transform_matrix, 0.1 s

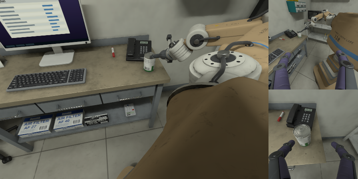R 277 -676 903, 50 -60 -62, -77 -64 0, 106, tips 0 -62 146, 0 61 147. L 393 95 1158, -35 -85 -40, -93 36 7, 126, tips 0 75 146, 0 -74 147. Camera 69 -68 1302, 37 -57 -74, -84 -55 0
right matrix: 0.395 -0.771 0.500 0.277 -0.481 -0.637 -0.602 -0.676 0.783 -0.002 -0.623 0.903; gripper: 0.106; thumb: 0.000 -0.062 0.146; index: 0.000 0.061 0.147
left matrix: -0.086 -0.931 -0.354 0.393 -0.391 0.358 -0.848 0.095 0.916 0.065 -0.395 1.158; gripper: 0.126; thumb: 0.000 0.075 0.146; index: 0.000 -0.074 0.147

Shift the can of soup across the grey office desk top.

right matrix: 0.383 -0.770 0.510 0.305 -0.461 -0.638 -0.617 -0.664 0.800 0.002 -0.600 0.897
left matrix: -0.087 -0.931 -0.354 0.393 -0.390 0.358 -0.848 0.095 0.917 0.064 -0.394 1.158
